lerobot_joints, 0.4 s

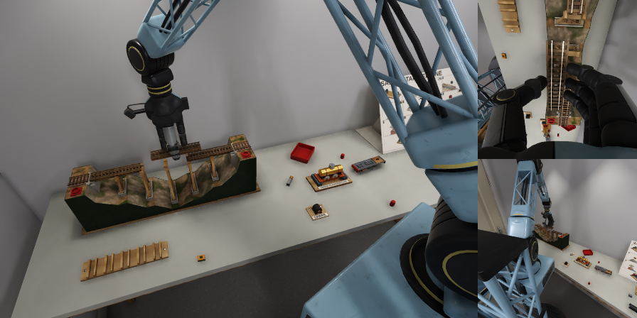R joints -18 34 -1 95 1 52 37, 728 209 244, -1 0 -100, 94 -34 -1, 32, tips 0 -31 176, 30 24 178, 0 24 178, -30 24 178. Torso joints 608. Camera 81 401 731, 64 -42 -65, -57 -82 -4
{"j1.pos": -17.6, "j2.pos": 34.3, "j3.pos": -0.5, "j4.pos": 94.6, "j5.pos": 0.6, "j6.pos": 51.8, "j7.pos": 36.5, "grip.pos": 21, "thumb_x.pos": 0.0, "thumb_y.pos": -31.1, "thumb_z.pos": 175.8, "index_x.pos": 30.3, "index_y.pos": 23.9, "index_z.pos": 178.1, "middle_x.pos": 0.0, "middle_y.pos": 24.2, "middle_z.pos": 178.1, "ring_x.pos": -30.3, "ring_y.pos": 24.3, "ring_z.pos": 177.5, "t1.pos": 608.0}

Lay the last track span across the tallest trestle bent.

{"j1.pos": -18.7, "j2.pos": 40.9, "j3.pos": -0.3, "j4.pos": 86.4, "j5.pos": 0.5, "j6.pos": 52.6, "j7.pos": 37.8, "grip.pos": 11, "thumb_x.pos": 0.0, "thumb_y.pos": -23.9, "thumb_z.pos": 173.3, "index_x.pos": 30.3, "index_y.pos": 21.3, "index_z.pos": 177.4, "middle_x.pos": 0.0, "middle_y.pos": 20.7, "middle_z.pos": 177.3, "ring_x.pos": -30.3, "ring_y.pos": 20.4, "ring_z.pos": 176.6, "t1.pos": 608.5}
